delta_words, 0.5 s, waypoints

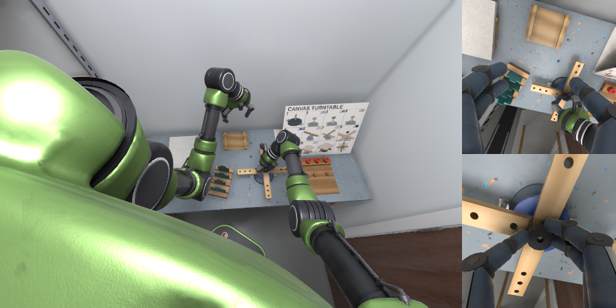R 178 890 372, 3 100 0, 90 -3 44, 20, tips 0 -20 144, 12 15 146, -12 20 147. L 24 645 512, -4 100 9, 98 2 22, 74, tips 0 46 145, 12 -45 147, -12 -45 147. Base. Camera 978, 0 89 46, 100 0 0

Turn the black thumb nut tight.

R right 3 up 2 near 4 cw 27 tipleft 2 close 15t500520491i500484493m500479492 L right 1 up 1 near 2 tipaway 0 open 1t500500500i500500500m500500500 B500500500
